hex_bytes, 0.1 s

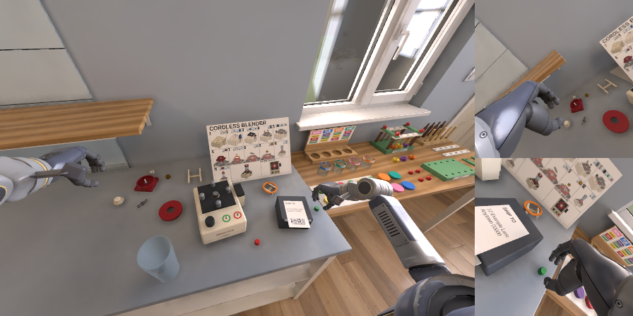R 356 607 435, 0 100 0, -38 0 93, 34, tips 15 22 124, 24 72 125, 6 71 125, -10 40 66, -21 39 60. L -374 320 315, -7 94 34, 20 34 -92, 26, tips 15 -26 125, 24 -68 126, 6 -67 125, -10 -40 66, -22 -39 60. Base. Head -7 39. Camera 657, 0 64 77, 100 0 0

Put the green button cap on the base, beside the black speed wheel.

817809847800800800AA97FE8298007FF7F18007FF7F17FF800800800800800800800800800800800800BA5800800800800800800800800800800800800800800800800800800800800
